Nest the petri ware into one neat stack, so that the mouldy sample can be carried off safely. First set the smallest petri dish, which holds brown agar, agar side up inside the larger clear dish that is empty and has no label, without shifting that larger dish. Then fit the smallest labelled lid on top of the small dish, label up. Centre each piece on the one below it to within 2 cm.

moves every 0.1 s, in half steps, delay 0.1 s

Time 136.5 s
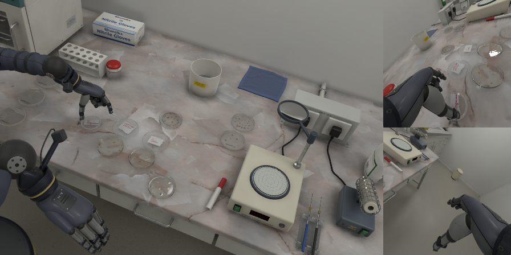C546 R457682349500600500593500464096t515488623i521606624m504606625r487607622l472604602e384670305 L436732485509598482408501460061t515505624i515402625m506456574r490460566l478461559e336702513

L487512495e489516487
L496504496
hold
hold
L500518500t500496500i500505500
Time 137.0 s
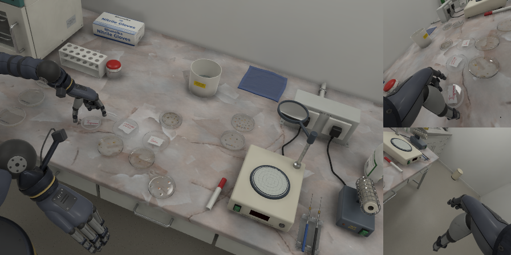C546 R457682349500600500593500464096t515488623i521606624m504606625r487607622l472604602e384670305 L432734484507598484408500460061t515505624i515402625m506456574r490460566l478461559e333704511

L500534500t500495500
L500532500t500495500i500505500
L500520500t500495500i500505500
L500510500t500495500i500505500
Lt500495500i500505500
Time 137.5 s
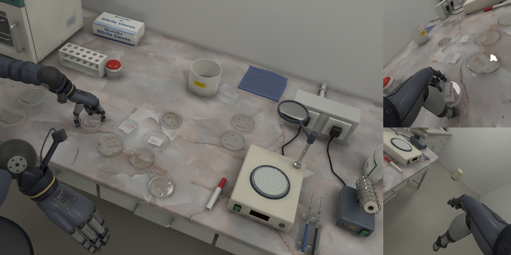C546 R457682349500600500593500464096t515488623i521606624m504606625r487607622l472604602e384670305 L432740484507598484408500460051t515499624i515410625m506456574r490460566l478461559e331706510

Lt500494500i500505500
Lt500494500i500505500
Lt500498500i500501500
Lt500496500i500503500m500500499r500500499l501500499
Lm500500498r500499498l501500498
Lt500495500i500504500m500500497
Lt500495501r500500498l500500498
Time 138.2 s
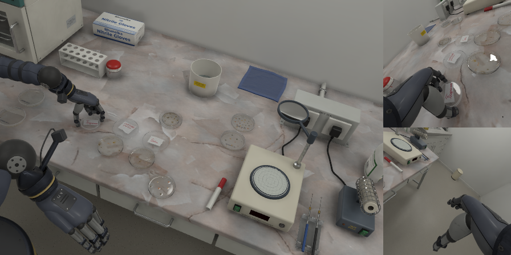C546 R457682349500600500593500464096t515488623i521606624m504606625r487607622l472604602e384670305 L432740484507598484408500460048t515497624i515413625m506456572r490459564l479461558e331706510

hold
hold
L502490500
L510476503500498500500
L529464505498498498500
L547460509496498498500
